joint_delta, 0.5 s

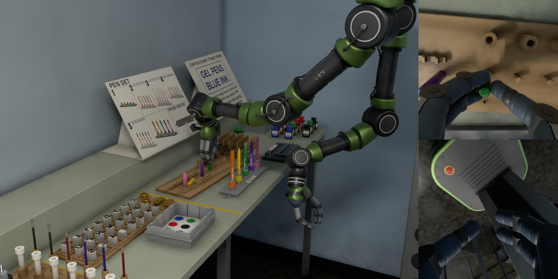R joints -41 -5 81 29 -63 161, 250 43 735, -50 -6 -87, -44 -84 32, 17, tips 0 -18 145, 12 16 147, -12 16 147. L joints -12 39 51 40 -86 93, 670 30 912, 1 0 -100, -11 -99 0, 3, tips 0 11 145, 12 -7 146, -12 -12 146. Torso joints 703. Base. Camera -111 1621 1545, 42 -86 -30, -90 -44 0

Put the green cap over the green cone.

R500499501500500500501i500500500m500500499 L481377817451448687497t500498499i500502499m500502499 B500500500
